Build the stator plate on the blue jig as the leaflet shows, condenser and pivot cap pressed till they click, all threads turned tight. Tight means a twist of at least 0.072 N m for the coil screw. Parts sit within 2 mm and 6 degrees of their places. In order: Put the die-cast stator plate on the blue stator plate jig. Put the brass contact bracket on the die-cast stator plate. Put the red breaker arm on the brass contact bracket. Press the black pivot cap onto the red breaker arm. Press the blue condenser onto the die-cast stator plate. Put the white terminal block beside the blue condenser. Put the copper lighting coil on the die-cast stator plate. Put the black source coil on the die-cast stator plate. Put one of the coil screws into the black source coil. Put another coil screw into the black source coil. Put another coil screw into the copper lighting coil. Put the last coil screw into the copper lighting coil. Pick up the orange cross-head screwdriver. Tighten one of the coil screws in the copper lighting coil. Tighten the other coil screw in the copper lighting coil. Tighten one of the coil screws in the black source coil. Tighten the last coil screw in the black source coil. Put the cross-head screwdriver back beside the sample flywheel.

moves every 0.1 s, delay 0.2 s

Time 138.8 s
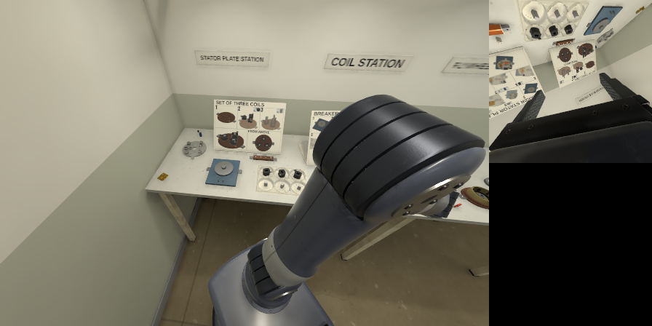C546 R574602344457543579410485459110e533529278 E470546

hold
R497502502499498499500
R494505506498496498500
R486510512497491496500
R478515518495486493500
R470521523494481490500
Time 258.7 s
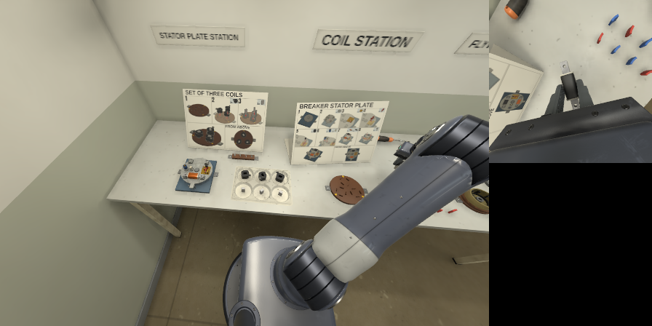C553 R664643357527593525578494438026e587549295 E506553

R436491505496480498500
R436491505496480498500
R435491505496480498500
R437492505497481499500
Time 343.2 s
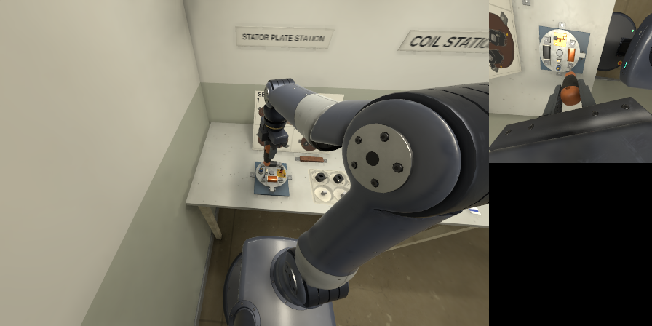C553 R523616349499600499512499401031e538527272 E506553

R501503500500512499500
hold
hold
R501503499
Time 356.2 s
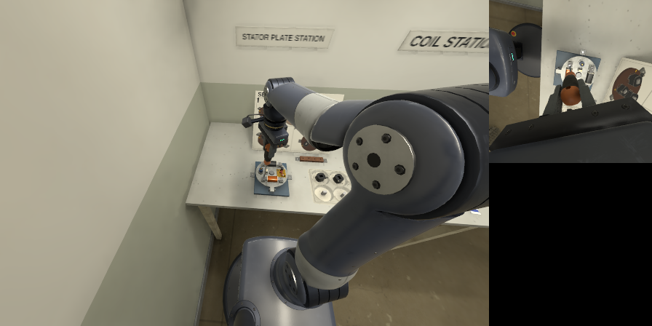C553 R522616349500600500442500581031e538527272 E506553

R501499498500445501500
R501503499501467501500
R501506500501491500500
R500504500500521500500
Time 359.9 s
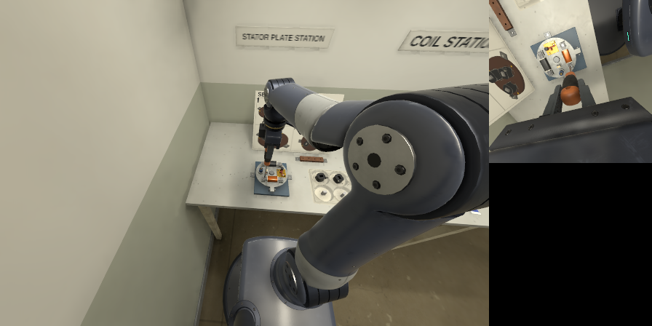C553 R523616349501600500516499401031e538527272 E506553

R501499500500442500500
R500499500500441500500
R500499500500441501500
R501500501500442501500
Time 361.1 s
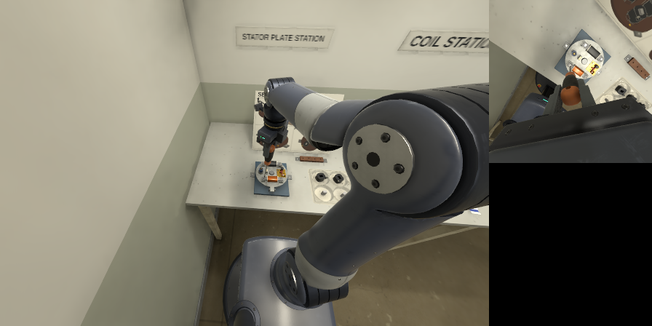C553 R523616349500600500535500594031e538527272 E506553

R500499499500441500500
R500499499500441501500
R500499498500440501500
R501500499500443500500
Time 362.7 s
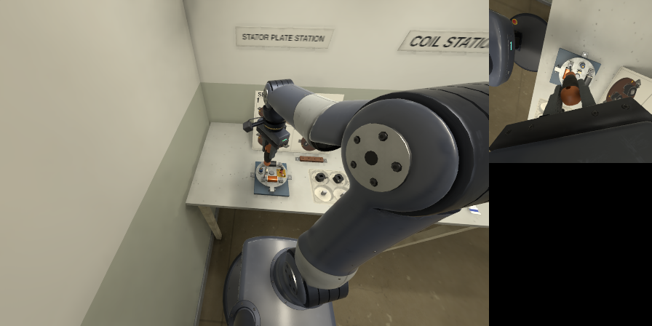C553 R522617349500600500465500594031e538527273 E506553

R501502500501559499500
R502502500501560500500
R502502500501561500500
R501502500500560499500
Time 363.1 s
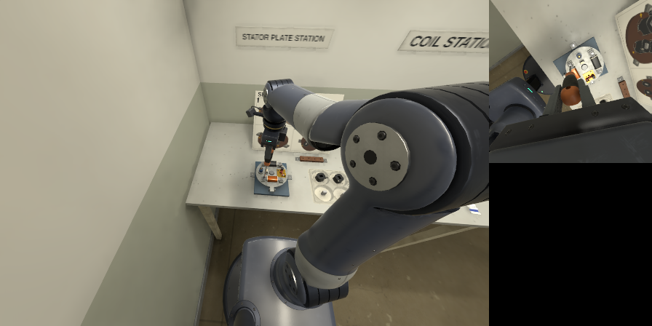C553 R523617349500600500550500587031e538527272 E506553

R501502500500561499500
R502502500501559499500
R502502500501553499500
R502502500501544499500
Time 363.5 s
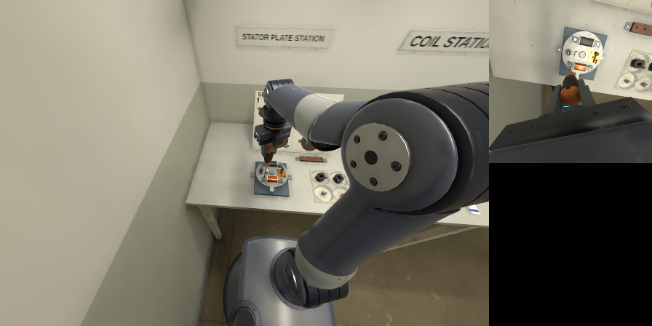C553 R523617349500600500599500517031e538527272 E506553

R502502500501533499500
R502502500501521499500
R502502500500512499500
hold
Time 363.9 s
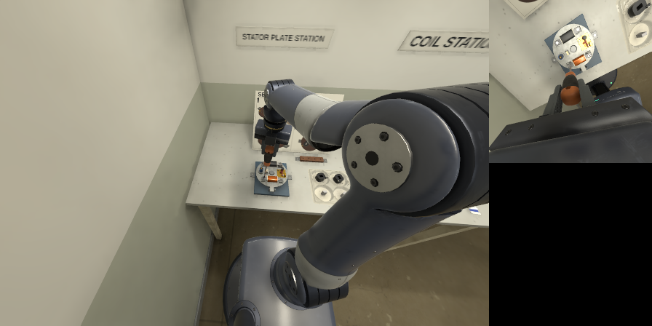C553 R523617349500600500593500464031e538527272 E506553

hold
hold
R501502500501496499500
R501502500501491499500
R502501500500492499500
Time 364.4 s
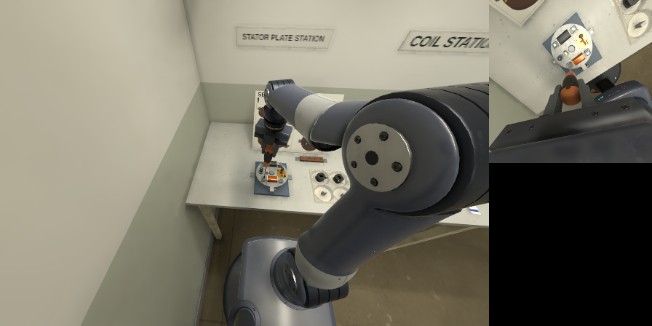C553 R523617349500600500591500459031e538527272 E506553

R502499500
R501497500
R501495499
R501494499
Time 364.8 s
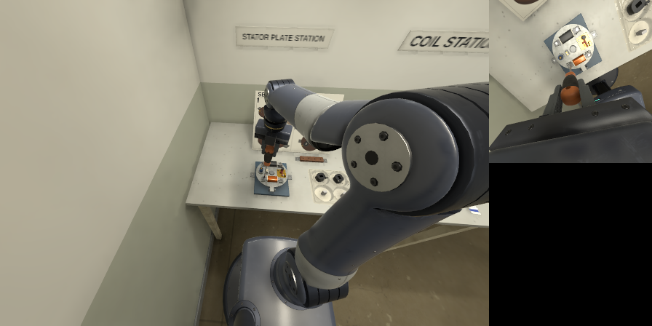C553 R523617349500600500595500467031e538527272 E506553

R501494500501499500500
R502491500500496500500
R503489500500490501500
R505491499500479501500
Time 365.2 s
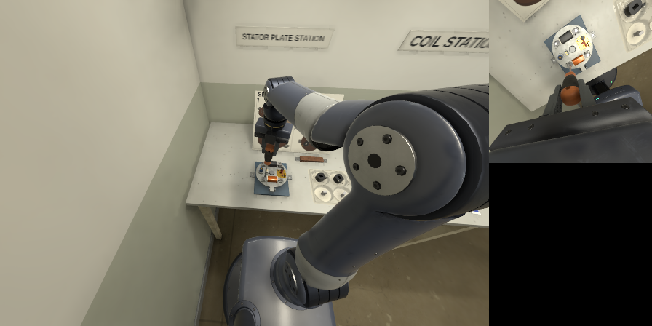C553 R523614349501600500595499469031e538527271 E506553

R507494499500468500500
R509497499500458500500
R511499499500450500500
R512500499500446500500
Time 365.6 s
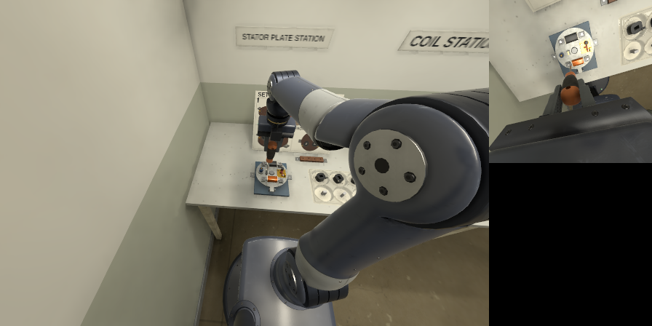C553 R525611349500600500600500505031e539527270 E506553

R511500499500446500500
R511500499500446500500
R511500499500447500500
R511500499500447500500
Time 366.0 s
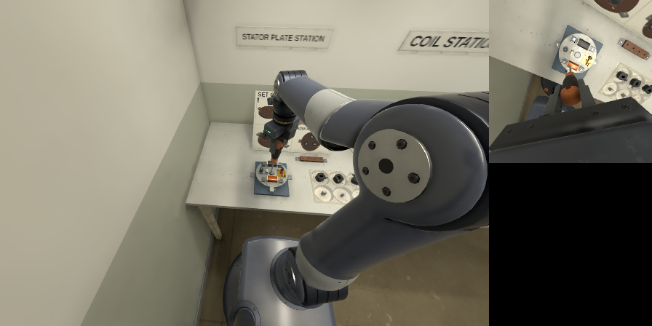C553 R531611349500600500558500582031e540527269 E506553

R512500499500447501500
R512500499500447501500
R512500499500446500500
R511500499501446500500
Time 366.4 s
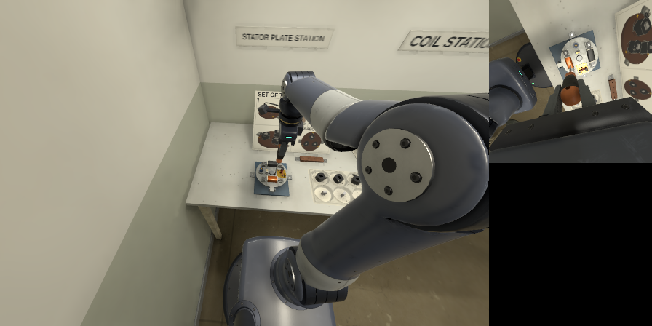C553 R535611348500600500492500600031e541527269 E506553

R511500499501446500500
R510500499500452500500
R509500500500459500500
R507500500500470501500
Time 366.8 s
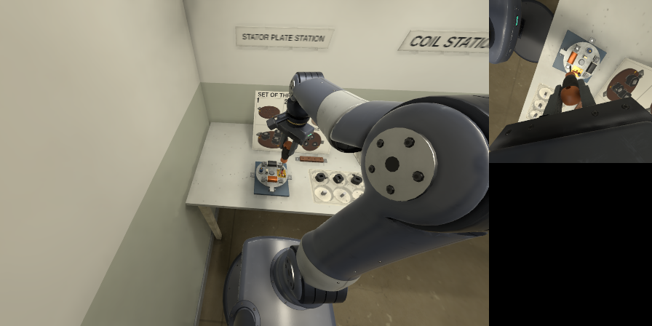C553 R540612348500600500419500558031e541526268 E506553

R504500499500482500500
R502500499500491500500
hold
hold
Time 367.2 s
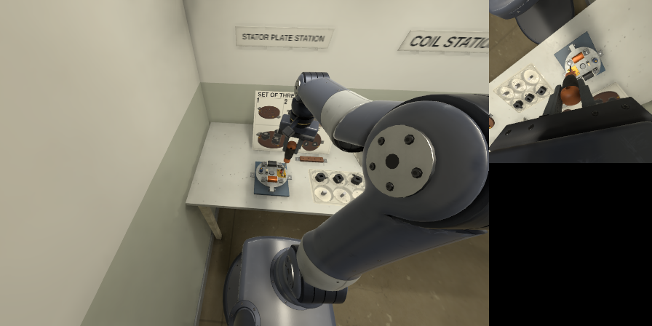C553 R542612348500600500405500530031e541526268 E506553

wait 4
R500500499
R500501499
R501502498
R501504498
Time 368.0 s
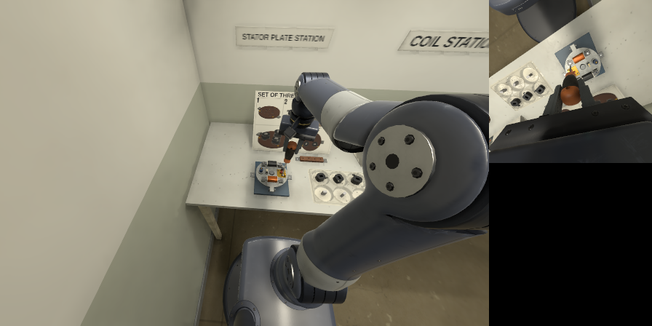C553 R542612348500600500404500529031e541526268 E506553

R501505498
R500506497
R500505498
R500504499
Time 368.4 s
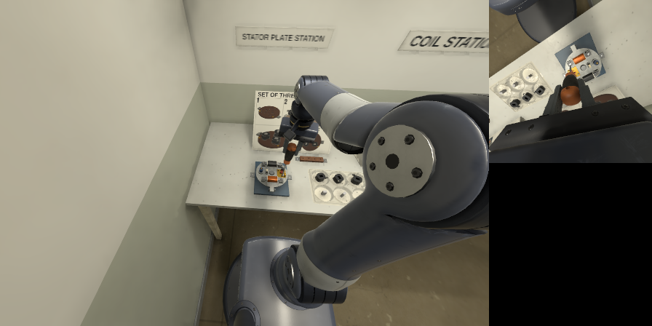C553 R542614347500600500404500529031e541526269 E506553

R500504499
hold
hold
R501502500500524499500
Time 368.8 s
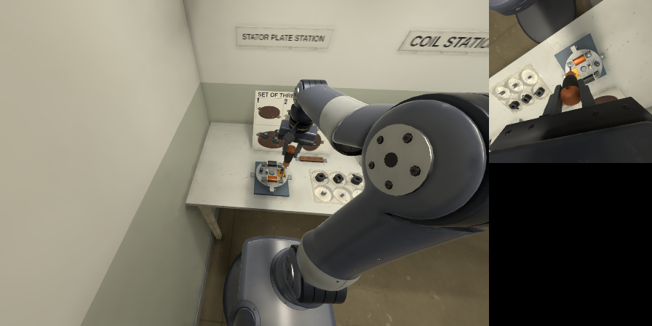C553 R542616347499600500404499529031e541527269 E506553

R501503500500549499500
R501503500500557499500
R501503500500560499500
R501503500500560499500
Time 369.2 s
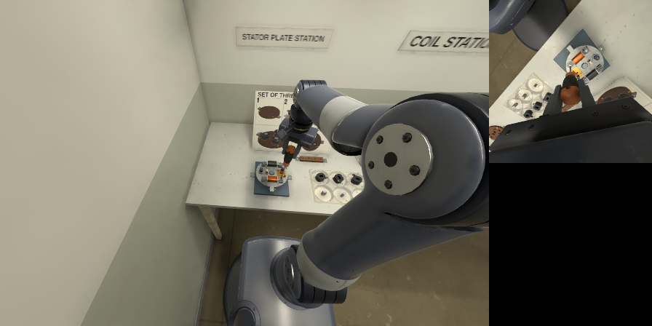C553 R542616347499600500427500568031e541527269 E506553

R502503500500559499500
R502503500500559499500
R502503500500560499500
R502503500500560499500
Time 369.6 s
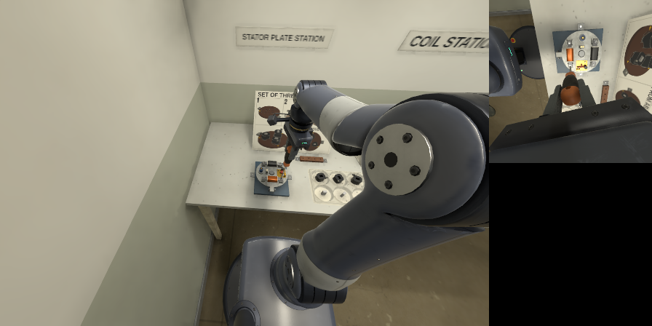C553 R542616347499600500505500600031e541527269 E506553

R502503500500560499500
R501503500500560499500
R501503500500559499500
R501503500500558499500
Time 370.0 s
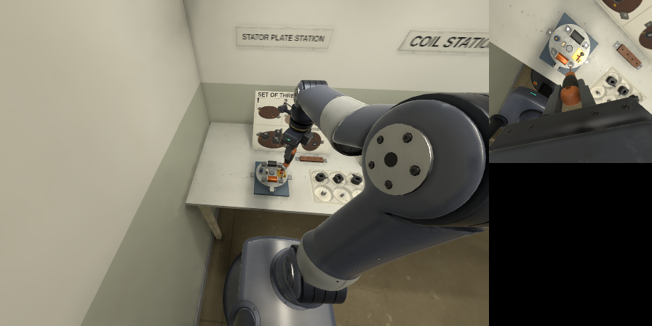C553 R542616347499600500581501559031e541527269 E506553

R502503500500558499500
R502503499500559499500
R501503499500560499500
R501503499500560498500
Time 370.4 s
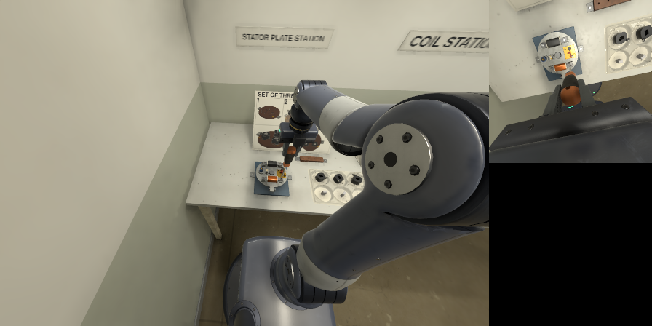C553 R542616347500600500597500477031e541527269 E506553

R501503500500560499500
R501503499500559499500
R501503499500560499500
R501503499500559499500
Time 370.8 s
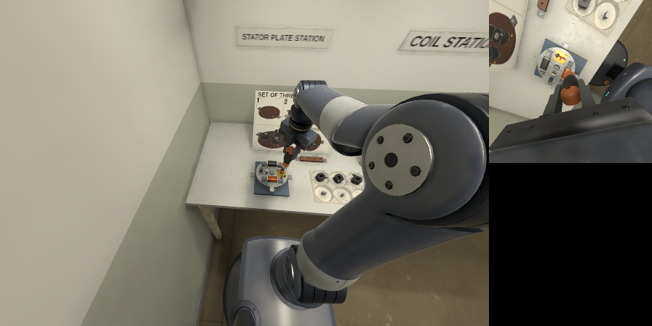C553 R542616347500600500544500410031e541527269 E506553

R501502500500555499500
R501499500500535499500
R501496500500510499500
R501496500500478500500
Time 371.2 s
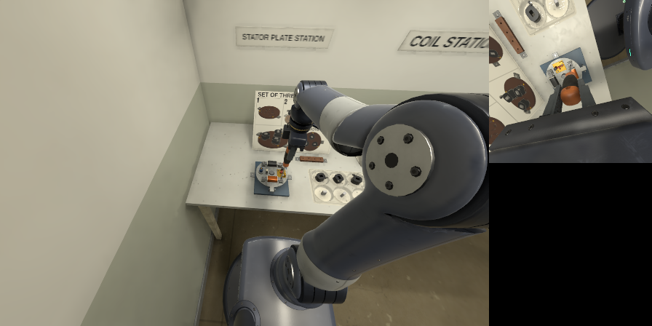C553 R542616347500600500463500407031e541527269 E506553

R501498500500454500500
R501499500500444500500
R501499500500443500500
R500500499500442501500
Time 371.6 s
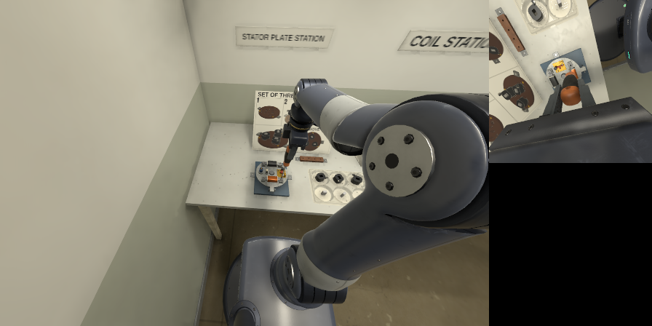C553 R542615347500600500506500400031e541526269 E506553

R500500500500442501500
R501499500500443501500
R501499500500442500500
R501500500500442500500
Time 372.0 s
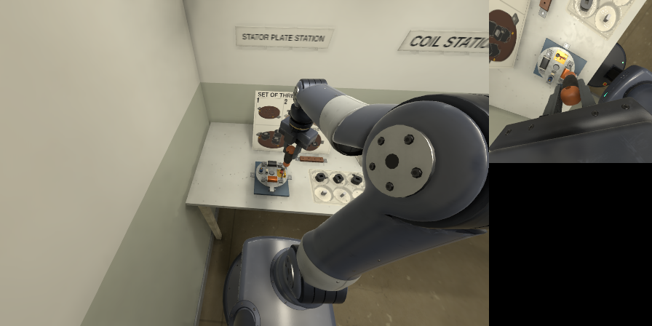C553 R542615347500600500581500441031e541526269 E506553

R500500500500442501500
R500500500500442501500
R500499499501442500500
R500499499501441500500
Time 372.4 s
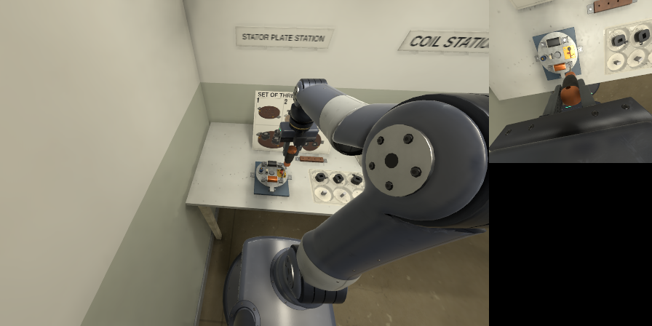C553 R542615347500600500594500534031e541527269 E506553

R500499499500441500500
R500500500500443500500
R500500500500442501500
R500500499500441501500
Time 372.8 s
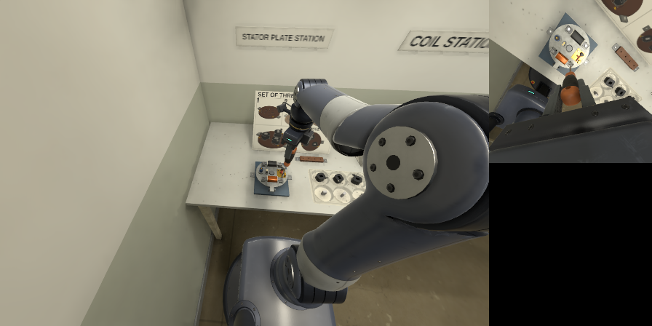C553 R542615347500600501535499594031e541526268 E506553

R501499499500442500500
R501499499500443500500
R500499499500443500500
R500500499501441501500
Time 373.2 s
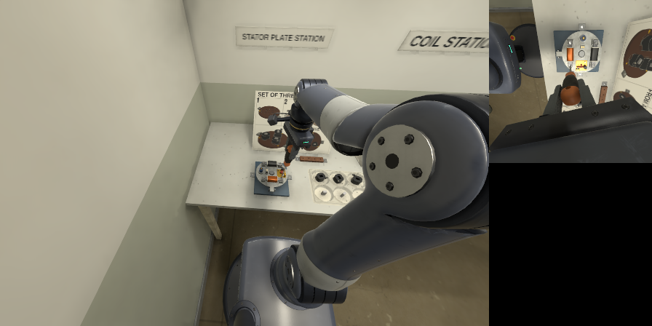C553 R542615347500600500459500591031e541526269 E506553

R500500499501446501500
R501503500500466500500
R501505500500491500500
R501504500500522500500
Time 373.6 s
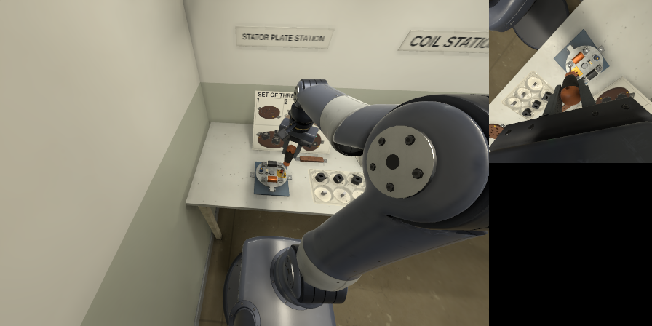C553 R542615347500600500406500534031e541527269 E506553

R501503500500545499500
R501503500500555499500
R501503500500558499500
R501503500500559499500
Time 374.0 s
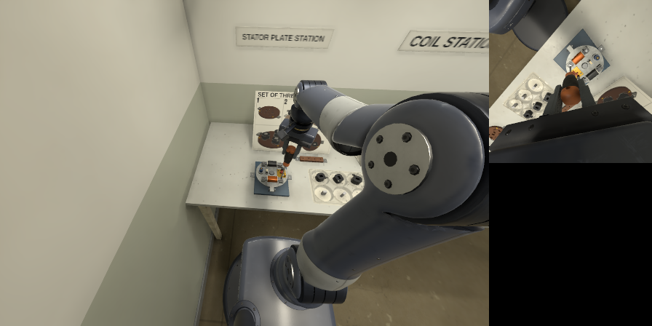C553 R542616347499600500426500567031e541527269 E506553

R501503500500558499500
R501503500500558499500
R501503500500559499500
R502503500500557499500
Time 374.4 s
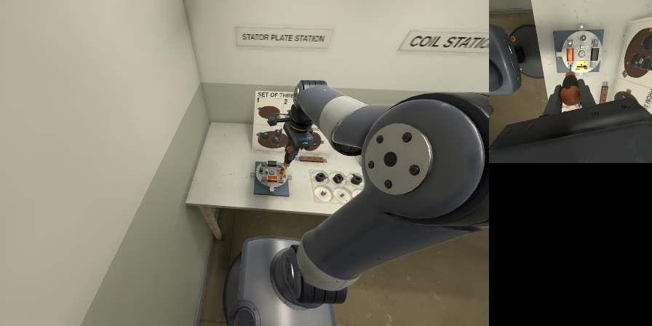C553 R542616347499600500503500600031e541527269 E506553

R502503500500557499500
R502503500500558499500
R501503500500559499500
R501503500500559499500
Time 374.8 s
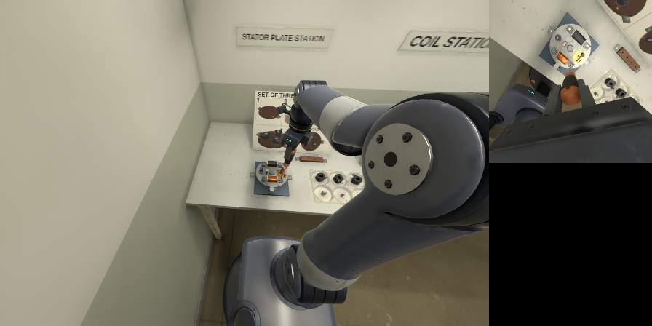C553 R542616347499600500576500565031e541527269 E506553

R501503500500559499500
R502503499500558499500
R502503499500559499500
R501503499500558499500
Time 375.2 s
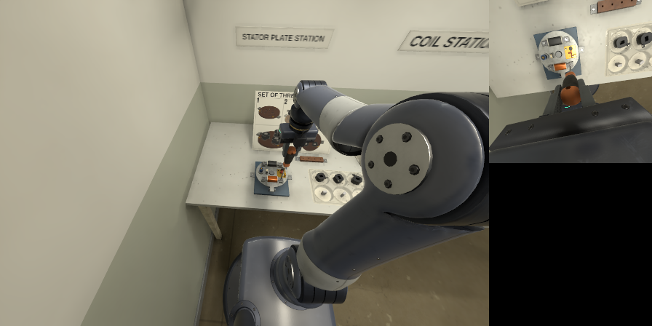C553 R542616347500600500599500484031e541527269 E506553

R501503499500557499500
R501503499500557499500
R501503500500558499500
R501503500499558499500
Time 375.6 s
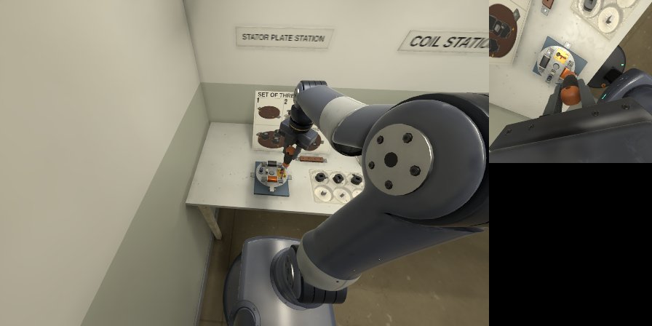C553 R542616347500600500553500415031e541527269 E506553

R501503500499556499500
R501503499500542499500
R501503499500526499500
R501503499500512499500
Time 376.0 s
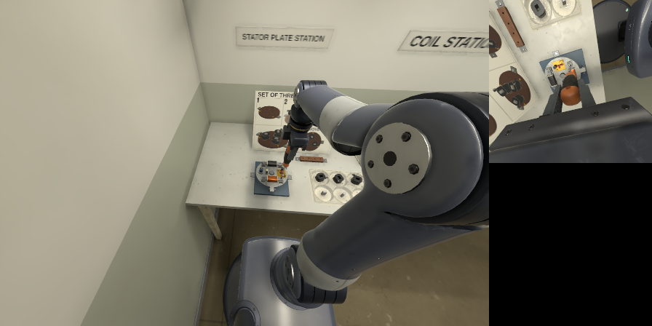C553 R542616347499600499476499403031e541527269 E506553

hold
hold
R501499500500501499500
R501496500500497499500
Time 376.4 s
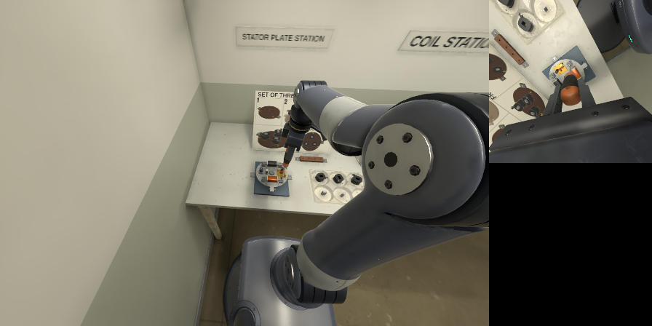C553 R542616347500600500461500408031e541527269 E506553

R501495500500476500500
R501497499500454500500
R501499499500444500500
R501500500500442501500
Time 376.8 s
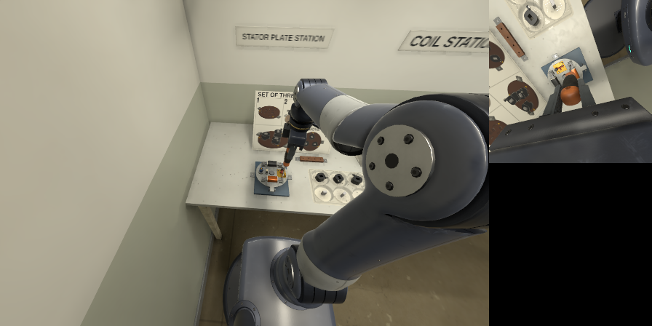C553 R542615347500600499495499400031e541527269 E506553

R500500500500443501500
R500500500500442501500
R501499500500441500500
R501499500501441500500
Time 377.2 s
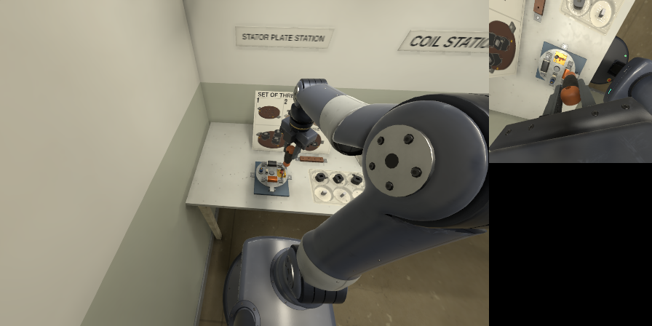C553 R542615347500600500573500432031e541527269 E506553

R500500500500443501500
R500500500500442501500
R500500500500441500500
R500499499500441500500
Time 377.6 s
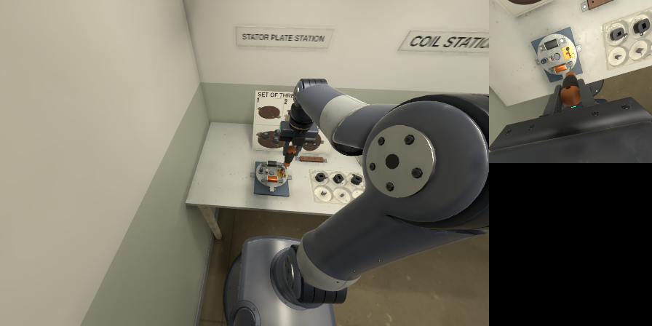C553 R542615347500600500597500523031e541527269 E506553

R500499499500441500500
R501499500500441501500
R501500500500441501500
R500500500500441501500
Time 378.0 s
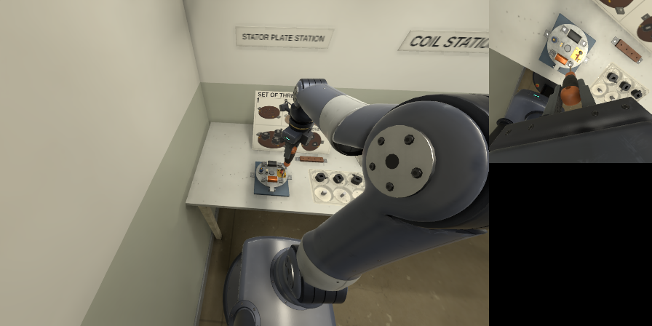C553 R542615347500600500554500584031e541526269 E506553

R500499499501442500500
R500499499501441500500
R500500499500442500500
R500500499500442501500
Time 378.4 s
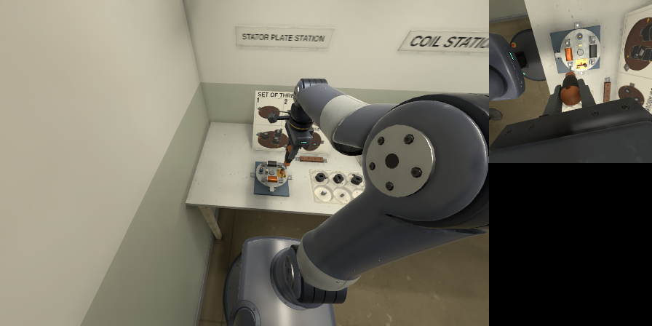C553 R542615347500600500469500595031e541526268 E506553

R501499499500442501500
R501500499501445501500
R501503500501466500500
R500505500500491500500
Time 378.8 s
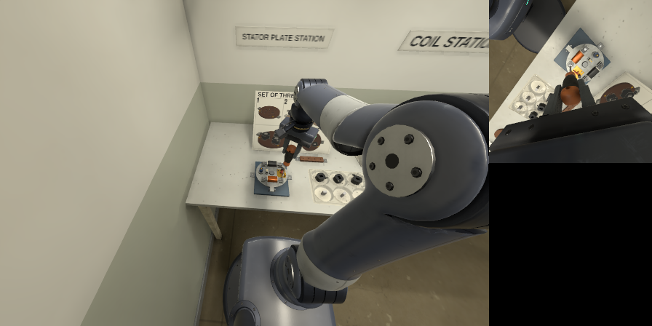C553 R542615347499600500408499540031e541526269 E506553

R500504500500522500500
R501502500500546499500
R501502500500557499500
R501502500500560499500
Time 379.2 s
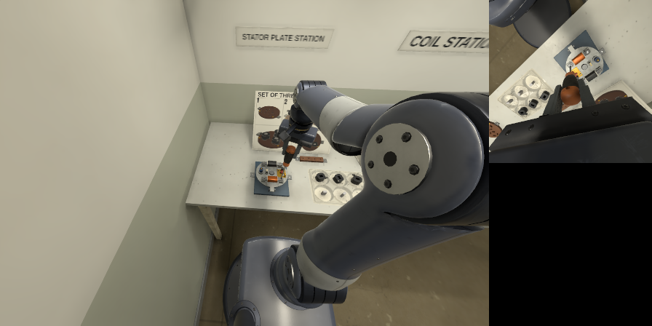C553 R542616347499600500420500560031e541527269 E506553

R501502500500560499500
R501502500500560499500
R501502500500560499500
R501502500500559499500
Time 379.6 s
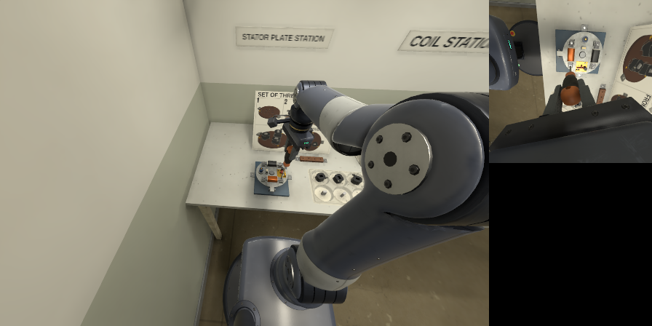C553 R542616347500600500495500600031e541527269 E506553

R502502500500559499500
R502502500500559499500
R502502500500560499500
R501502499500561499500
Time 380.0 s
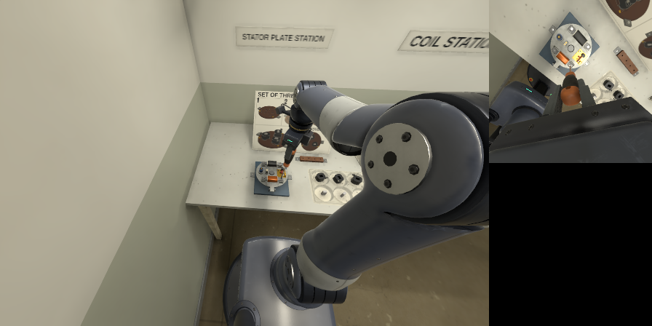C553 R542616347500600500573500569031e541527269 E506553

R501502499500559499500
R501502499500559499500
R501502500500560499500
R501502500500559499500
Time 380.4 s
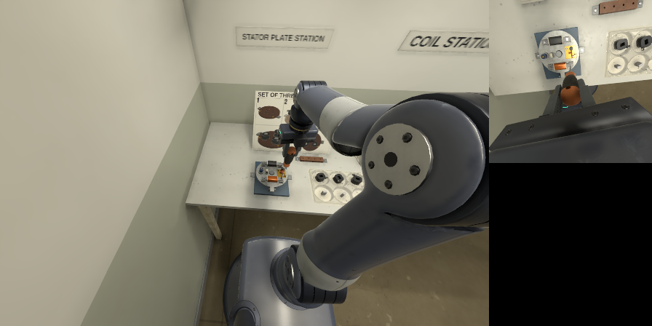C553 R542616347500600500599500487031e541527269 E506553

R501502499500559499500
R501502499500560499500
R501502499500560499500
R501502499500560499500
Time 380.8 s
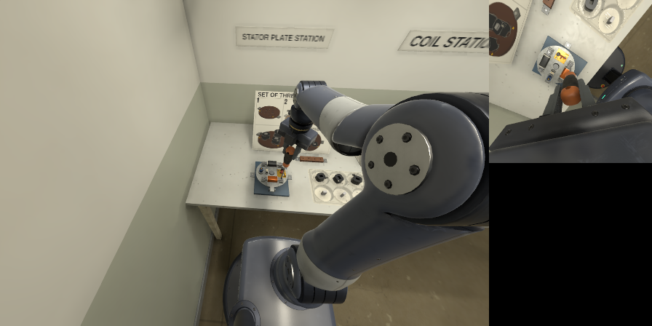C553 R542616347500600500554500416031e541527269 E506553

R501502499500559499500
R501502500500555499500
R501499500500534499500
R501496500500510499500
